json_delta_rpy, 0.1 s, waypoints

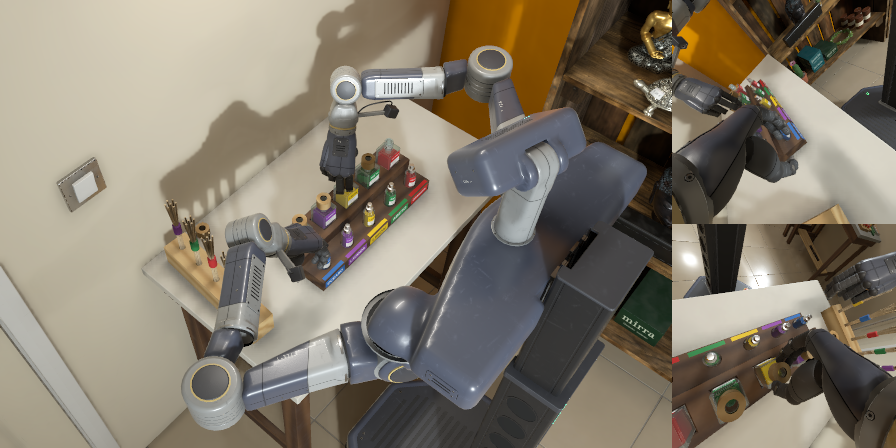R 479 -146 137, 12 -20 -97, -52 83 -23, 27, tips 14 24 124, 24 65 125, 6 66 125, -10 40 58, -21 40 53. L 383 100 143, 0 0 -100, 18 98 0, 41, tips 15 -19 124, 24 -75 125, 6 -75 125, -10 -41 66, -21 -39 60. Base. Camera -169 692 1382, 38 -47 -80, -77 -64 1

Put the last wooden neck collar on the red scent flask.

{"right": {"position": {"x": 0.4, "y": -1.6, "z": -1.0}, "rotation": {"roll": 0.0, "pitch": -0.4, "yaw": -38.4}, "grip": 0.12, "thumb": {"thumb_x": 2.9, "thumb_y": 21.2, "thumb_z": -6.0}, "index": {"index_x": -1.8, "index_y": -10.0, "index_z": -3.0}, "middle": {"middle_x": -0.2, "middle_y": -9.9, "middle_z": -4.0}, "ring": {"ring_x": 0.4, "ring_y": 0.8, "ring_z": -1.6}, "little": {"little_x": 0.3, "little_y": 0.5, "little_z": -0.9}}, "left": {"position": {"x": 0.7, "y": 0.2, "z": 0.3}, "rotation": {"roll": 0.2, "pitch": -0.1, "yaw": -0.6}, "thumb": {"thumb_x": -0.2, "thumb_y": 0.2, "thumb_z": 0.0}, "index": {"index_x": -0.8, "index_y": 0.8, "index_z": 0.0}, "middle": {"middle_x": 0.0, "middle_y": 0.9, "middle_z": -0.1}, "ring": {"ring_x": 0.0, "ring_y": -0.1, "ring_z": 0.1}, "little": {"little_x": 0.2, "little_y": 0.0, "little_z": 0.0}}, "base": {"forward": 0.5, "left": -0.4, "turn_left": 0.0}}
